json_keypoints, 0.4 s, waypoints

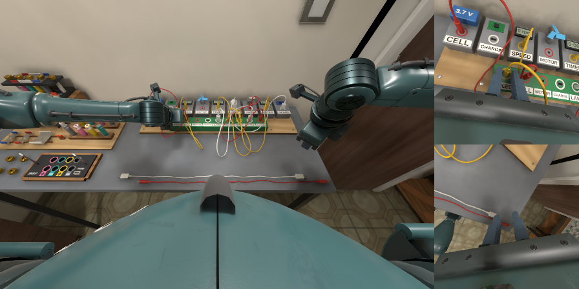R 376 -257 147, 24 -24 -94, 66 -67 34, 24. L 563 169 63, 71 -2 -71, -2 -100 1, 19. Base. Head 0 52. Camera 105 0 476, 62 0 -79, 0 -100 0
{"right": {"points": [348.0, -227.7, 259.6, 361.9, -242.1, 139.3, 390.7, -271.4, 154.0]}, "left": {"points": [478.6, 170.6, 147.6, 562.9, 149.4, 62.7, 563.6, 187.9, 62.5]}, "base": [0.0, 0.0, 0.000], "head": [0.002, 0.906]}

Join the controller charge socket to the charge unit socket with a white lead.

{"right": {"points": [348.2, -227.6, 259.2, 362.1, -242.0, 138.8, 390.9, -271.2, 153.6]}, "left": {"points": [433.4, 177.1, 228.4, 501.6, 155.6, 129.6, 508.8, 198.2, 134.9]}, "base": [-0.1, 0.1, 0.000]}
